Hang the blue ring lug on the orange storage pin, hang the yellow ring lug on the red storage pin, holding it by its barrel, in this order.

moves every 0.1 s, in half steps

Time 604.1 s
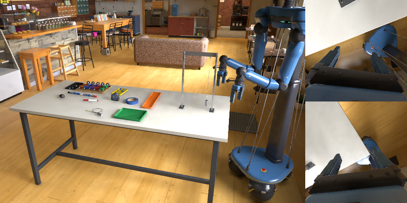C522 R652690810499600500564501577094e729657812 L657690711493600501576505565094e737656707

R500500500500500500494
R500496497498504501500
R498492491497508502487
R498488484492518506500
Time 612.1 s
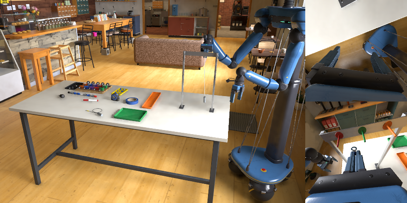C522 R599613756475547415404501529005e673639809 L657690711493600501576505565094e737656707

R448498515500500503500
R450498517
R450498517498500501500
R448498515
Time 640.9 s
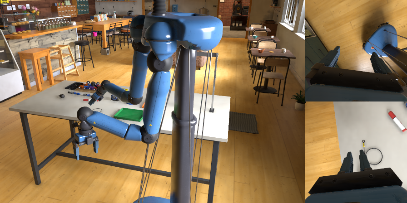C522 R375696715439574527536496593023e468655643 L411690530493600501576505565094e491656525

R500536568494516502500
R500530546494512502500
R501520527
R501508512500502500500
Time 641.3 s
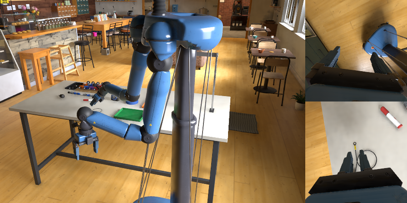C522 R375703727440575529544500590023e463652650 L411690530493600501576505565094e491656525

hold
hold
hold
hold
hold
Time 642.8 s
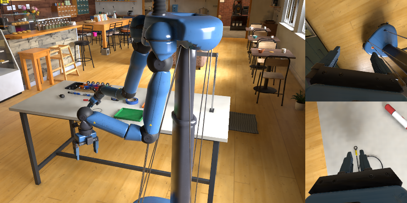C522 R366711730441575530545500589023e455649657 L411690530493600501576505565094e491656525

R481532508500502503500
R491520505
R497510502500500500500
hold
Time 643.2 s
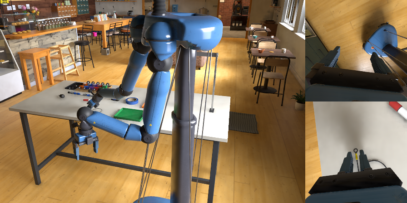C522 R363716731440574530546500589023e451646660 L411690530493600501576505565094e491656525

R500502500
hold
hold
hold
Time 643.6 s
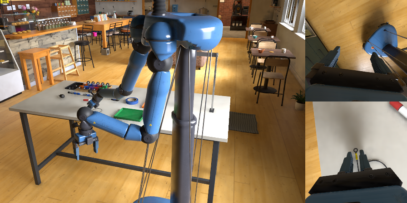C522 R363717731440574530546500589023e451646660 L411690530493600501576505565094e491656525

R502500499500500500477
hold
hold
hold
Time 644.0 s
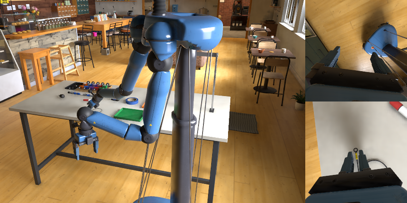C522 R363717731440574530546500589013e451646660 L411690530493600501576505565094e491656525

hold
hold
R500498500
R500490500
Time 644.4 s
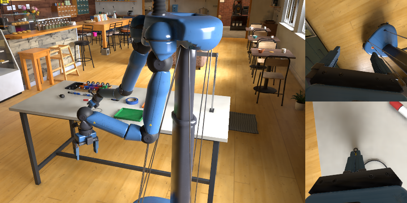C522 R363717731440574530546500589005e451646660 L411690530493600501576505565094e491656525

R502482499
R505468496501498502500
R509456493501498504500
R514446489499498506500
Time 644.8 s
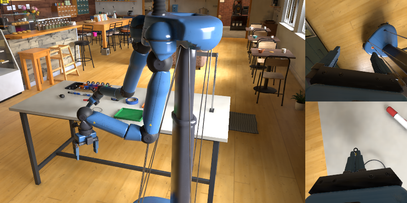C522 R364709730439573530545501589005e454648657 L411690530493600501576505565094e491656525

R520440484501498507500
R525432480500496510500
R528430478501496512500
R530426477500496513500
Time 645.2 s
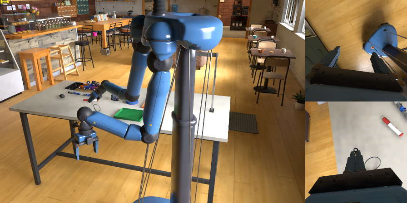C522 R370694725433568529543504590005e463652650 L411690530493600501576505565094e491656525

R533420474501494514500
R536414474501492514500
R536412472500492516500
R538410470499492518500
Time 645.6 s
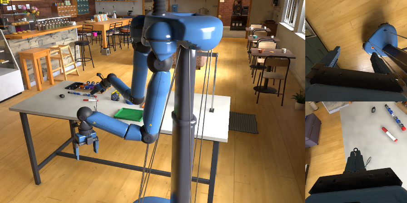C522 R378674719424559525537508592005e470655643 L411690530493600501576505565094e491656525

R538408470500492520500
R538408470500490520500
R537408473498490520500
R536406474497488522500
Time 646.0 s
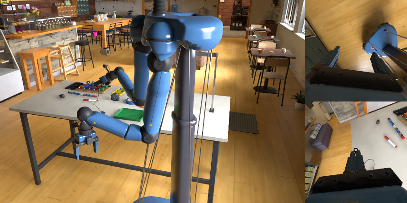C522 R387654713414547520529514595005e476656638 L411690530493600501576505565094e491656525

R534404476498488524500
R528412478500488523500
R522422483500488520500
R515440490500492516500
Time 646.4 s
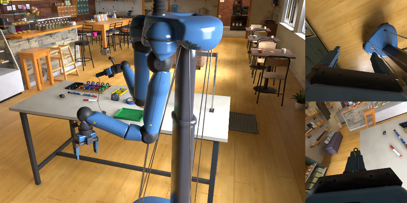C522 R393635708406533512518517597005e477656638 L411690530493600501576505565094e491656525

R509462495499496511500
R503482498
hold
R500498500500498500500
